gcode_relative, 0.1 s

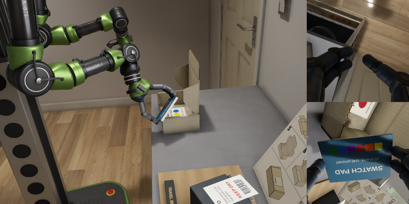R 416 -170 897, 68 -24 -69, 72 40 57, 100, tips 0 -59 145, 12 57 147, -12 58 146. L 371 252 932, 13 -17 -98, 2 99 -17, 14, tips 0 16 146, 12 -15 147, -12 -16 147. Base. Camera 193 -1073 1423, 18 86 -47, 97 -25 -9

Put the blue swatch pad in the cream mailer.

T1 G91 G1 X1.7 Y6.5 Z-0.3 A-1.1 B1.9 C3.0 S84.9
T2 G91 G1 X0.0 Y0.0 Z0.0 A0.0 B0.0 C0.0 S14.0
